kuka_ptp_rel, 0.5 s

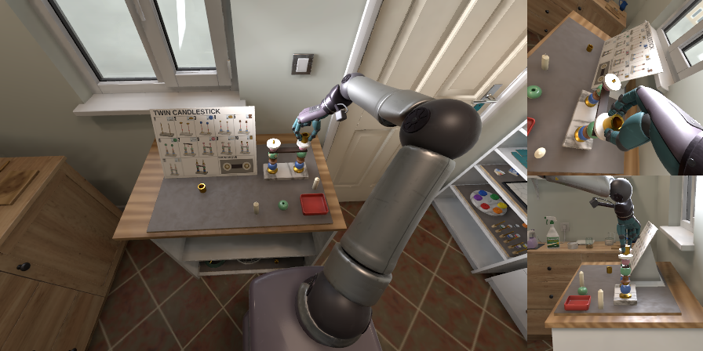R joints 37 44 35 70 14 68 -90, 607 -55 229, 0 -1 -100, 28 96 -1, 22, tips 16 28 124, 23 63 125, 6 66 125, -10 43 56, -22 42 51. Torso joints 704. Base. Head -4 52. Camera 17 147 753, 62 -4 -78, -7 -100 0

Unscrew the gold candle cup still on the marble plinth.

PTP_REL {A1 -2.81, A2 4.60, A3 1.47, A4 -8.10, A5 -4.44, A6 11.40, A7 -8.56}
GRIP(19.8)
SET_thumb({thumb_x 1.2, thumb_y -20.0, thumb_z 6.1})
SET_index({index_x 1.1, index_y 9.1, index_z 3.4})
SET_middle({middle_x -0.5, middle_y 10.5, middle_z 4.3})
